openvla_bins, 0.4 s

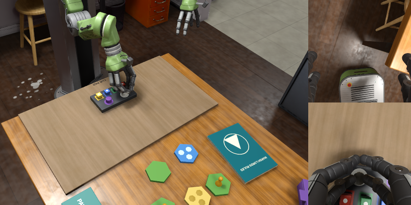R -106 -52 1106, 26 86 45, -67 49 -56, 0, tips 18 -5 146, 18 8 146, -18 11 147, -18 -14 147. L 167 -363 1398, 1 85 53, -52 46 -72, 126, tips 18 74 147, 18 -74 147, -18 -74 147, -18 74 147. Camera 832, 7 -70 -71

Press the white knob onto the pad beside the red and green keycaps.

127 138 139 128 128 128 0 128 128 128 128 128 128 128 128 128 128 128 128 128 127 129 128 128 128 255 128 128 128 128 128 128 128 128 128 128 128 128
